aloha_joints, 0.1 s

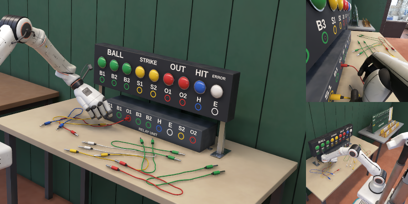R joints -14 48 82 -76 72 144, 779 -9 57, 50 -13 -86, -26 -97 0, 29, tips 23 31 155, 23 101 157, 9 62 105, -14 58 94, -30 56 84. Torso joints 523. Base. Camera -638 -1308 755, 77 56 -30, 60 -80 7
[-0.253, 0.830, 1.433, -1.321, 1.249, 2.507, 0.21, 0.023, 0.031, 0.155, 0.023, 0.101, 0.157, 0.009, 0.062, 0.105, -0.014, 0.058, 0.094, -0.030, 0.056, 0.084, 0.523, 0.000, 0.000, 0.000]

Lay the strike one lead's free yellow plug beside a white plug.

[-0.220, 0.824, 1.453, -1.330, 1.215, 2.517, 0.21, 0.023, 0.031, 0.156, 0.023, 0.102, 0.157, 0.009, 0.062, 0.105, -0.014, 0.058, 0.094, -0.031, 0.056, 0.084, 0.522, 0.000, 0.000, 0.000]
